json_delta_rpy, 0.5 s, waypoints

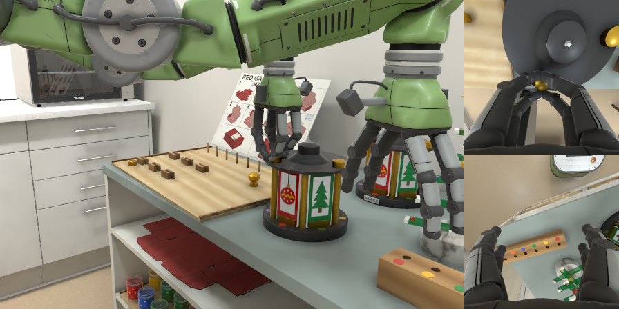R 484 -332 175, 0 0 -100, 0 100 0, 126, tips 18 -74 147, 18 74 147, -18 74 147, -18 -74 147. L 479 -6 156, 0 0 -100, 29 -96 0, 0, tips 19 4 146, 18 -6 146, -18 -4 146, -18 5 146. Base. Camera 135 -702 353, 33 91 -25, 94 -34 1

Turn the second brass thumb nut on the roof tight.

{"right": {"position": {"x": -0.3, "y": -0.1, "z": 0.1}, "rotation": {"roll": -0.1, "pitch": -0.1, "yaw": 0.0}}, "left": {"position": {"x": -0.7, "y": -0.5, "z": -0.3}, "rotation": {"roll": 0.2, "pitch": -0.1, "yaw": 34.1}, "grip": 0.21, "thumb": {"thumb_x": -0.7, "thumb_y": 17.1, "thumb_z": 1.2}, "index": {"index_x": 0.0, "index_y": -16.5, "index_z": 0.6}, "middle": {"middle_x": 0.0, "middle_y": -16.0, "middle_z": 0.2}, "ring": {"ring_x": 0.0, "ring_y": 16.6, "ring_z": 0.3}}, "base": {"forward": 0.0, "left": -0.1, "turn_left": 0.0}}
